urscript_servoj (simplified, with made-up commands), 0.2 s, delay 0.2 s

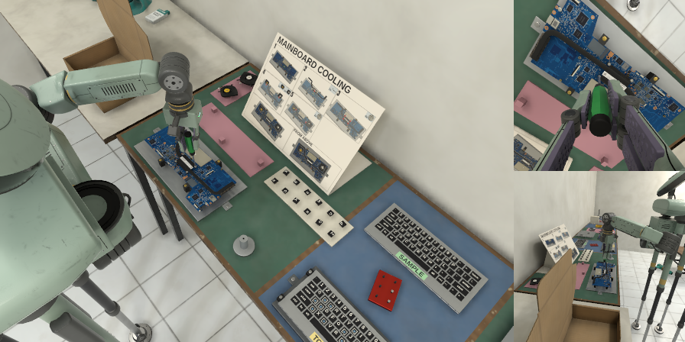R joints -94 103 69 127 67 98 105, 536 162 146, 0 0 -100, -62 79 0, 20. Torso joints 615. Base. Camera 227 -493 974, 38 45 -81, 76 -65 0
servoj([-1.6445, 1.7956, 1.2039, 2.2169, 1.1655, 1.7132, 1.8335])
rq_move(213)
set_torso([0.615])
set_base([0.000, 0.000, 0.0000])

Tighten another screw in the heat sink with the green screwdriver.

servoj([-1.6500, 1.8237, 1.2047, 2.2129, 1.1482, 1.6979, 1.9301])
rq_move(255)
